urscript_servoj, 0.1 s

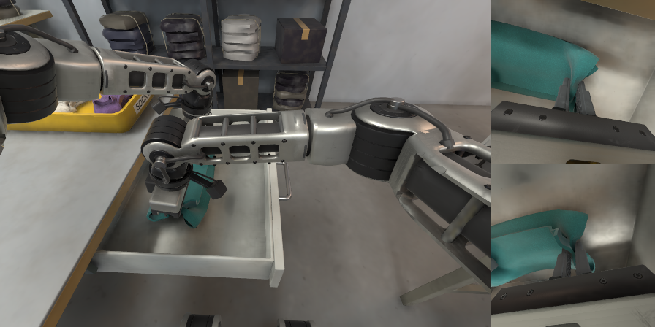R joints 80 -8 -95 82 -104 74 3, 367 169 661, 8 20 -98, -100 2 -8, 9. L joints 96 15 -120 60 -75 80 -49, 547 171 663, -8 20 -98, 100 2 -8, 12. Torso joints 190. Base. Head 3 46. Camera 121 4 1064, 70 4 -72, 5 -100 0
servoj([1.4047, -0.1478, -1.6609, 1.4289, -1.8095, 1.2870, 0.0442]) # right
rq_move(233) # right
servoj([1.6763, 0.2690, -2.0987, 1.0419, -1.3172, 1.3951, -0.8523]) # left
rq_move(227) # left
set_torso([0.190])
set_base([0.000, 0.000, 0.0000])
set_head([0.0513, 0.8001])

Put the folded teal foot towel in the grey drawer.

servoj([1.3930, -0.1476, -1.6702, 1.4236, -1.8181, 1.2759, 0.0421]) # right
rq_move(241) # right
servoj([1.6647, 0.2681, -2.1022, 1.0418, -1.3243, 1.3814, -0.8486]) # left
rq_move(239) # left
set_base([0.000, 0.000, 0.0003])
set_head([0.0488, 0.7995])
